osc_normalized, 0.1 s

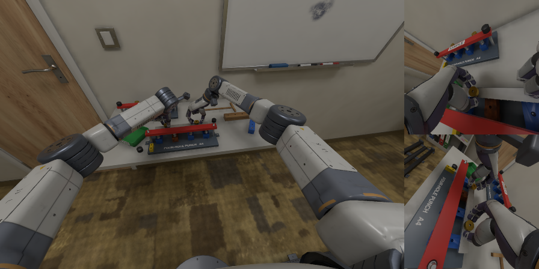R 716 -77 57, 0 0 -100, 25 97 0, 32, tips 16 23 124, 24 71 125, 6 70 124, -9 41 57, -22 40 53. L 716 82 57, 0 0 -100, -87 -50 0, 31, tips 13 -23 124, 24 -70 125, 6 -69 124, -10 -41 58, -22 -41 53. Base. Head -9 44. Camera 131 -13 517, 71 -12 -69, -16 -99 0

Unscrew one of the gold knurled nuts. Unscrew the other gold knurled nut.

[0.000, 0.000, 0.000, -0.001, 0.002, -0.209, 0.27, 0.000, 0.008, 0.000, 0.000, 0.000, 0.000, 0.000, 0.000, 0.000, 0.001, -0.001, 0.031, 0.000, 0.000, 0.000, -0.001, -0.001, 0.005, 0.002, 0.002, -0.222, 0.29, 0.007, -0.005, 0.000, 0.000, 0.000, 0.000, 0.000, 0.000, 0.000, 0.001, 0.003, 0.022, 0.007, 0.006, 0.025, 0.000, 0.000, 0.000, 0.000, 0.000]
